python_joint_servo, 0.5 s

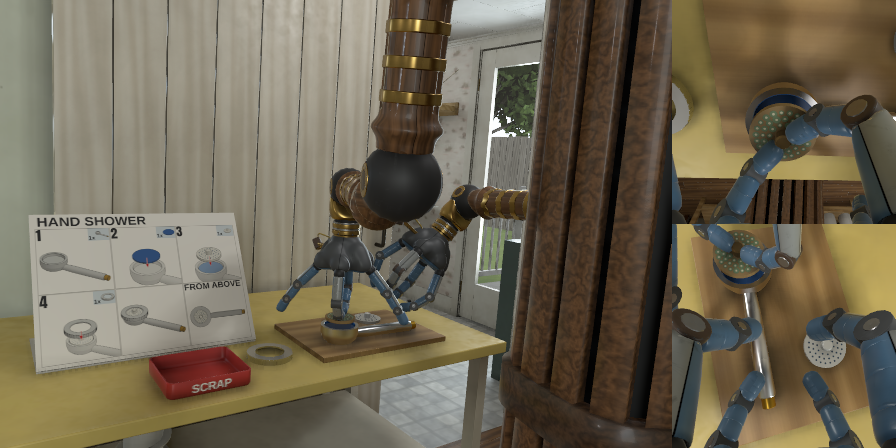R joints -27 6 19 81 35 -78 46, 594 14 101, 8 61 -79, 74 -57 -36, 67, tips 0 -43 179, 43 0 179, 0 43 179, -43 0 179. L joints -9 1 -1 90 0 -91 161, 539 155 66, 0 0 -100, 87 -49 0, 12, tips 0 16 162, 134 0 166, 0 -15 162, -135 0 167. Torso joints 654. Camera -520 546 416, 94 -32 -13, -32 -95 6
right.servo_j([-0.470, 0.104, 0.338, 1.413, 0.618, -1.356, 0.804])
right.gripper.move(0.067)
right.move_thumb(0.000, -0.043, 0.179)
right.move_index(0.043, 0.000, 0.179)
right.move_middle(0.000, 0.043, 0.179)
right.move_ring(-0.043, 0.000, 0.179)
left.servo_j([-0.160, 0.019, -0.024, 1.569, 0.003, -1.581, 2.817])
left.gripper.move(0.012)
left.move_thumb(0.000, 0.016, 0.162)
left.move_index(0.134, 0.000, 0.166)
left.move_middle(0.000, -0.015, 0.162)
left.move_ring(-0.135, 0.000, 0.167)
torso.move(0.654)

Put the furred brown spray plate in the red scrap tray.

right.servo_j([-0.500, 0.295, 0.213, 1.286, 0.194, -1.456, 0.774])
right.move_middle(0.000, 0.044, 0.179)
left.servo_j([-0.093, -0.053, 0.040, 1.735, 0.005, -1.677, 2.687])
left.gripper.move(0.000)
left.move_thumb(0.000, 0.014, 0.161)
left.move_index(0.124, 0.000, 0.173)
left.move_middle(0.000, -0.011, 0.159)
left.move_ring(-0.124, 0.000, 0.173)
